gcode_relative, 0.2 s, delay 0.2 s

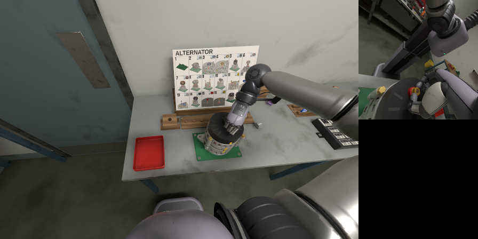R 354 -230 195, 0 0 -100, -77 63 0, 7, tips 15 23 91, 16 49 92, 5 36 62, -9 34 55. Base. Head -6 54. Camera 122 -9 616, 58 -6 -81, -10 -100 0

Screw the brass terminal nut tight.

G91 G1 X0.6 Y0.4 Z-0.2 A0.1 B0.1 C-3.5 S0.0
M100 (thumb) 0.9 2.5 -1.3
M100 (index) 1.1 -2.7 -1.4
M100 (middle) 0.0 0.1 -1.6
M100 (ring) 0.0 0.0 -1.3
